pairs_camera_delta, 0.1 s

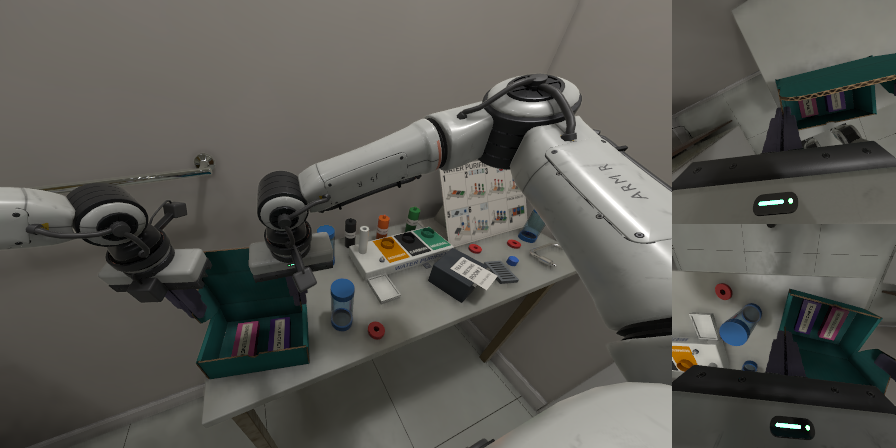R -76 154 472, -3 71 70, -97 15 -19, 2. L -278 172 449, -2 71 70, 100 -2 6, 2. Base. Camera 560, 0 -82 -58

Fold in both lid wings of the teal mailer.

R: position x=-4 y=+11 z=-3 rotation rx=+5.0 ry=+3.7 rz=+5.1 grip=-2 | L: position x=+6 y=+10 z=-2 rotation rx=+5.0 ry=-4.9 rz=-3.8 grip=-1 | base forward=+0 left=+0 turn_left=+0.0
